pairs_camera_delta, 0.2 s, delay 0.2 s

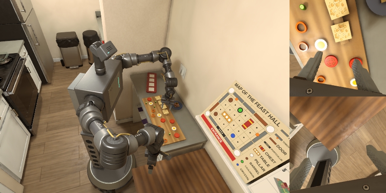R 42 385 986, -4 72 69, -19 67 -72, 110. L 192 98 1493, -5 72 69, 97 18 -13, 60. Base. Camera 1217, 4 -72 -69

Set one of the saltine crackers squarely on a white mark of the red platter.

R: position x=+0 y=+0 z=+0 | L: position x=+9 y=+13 z=+48 rotation rx=+0.6 ry=-12.6 rz=-12.4
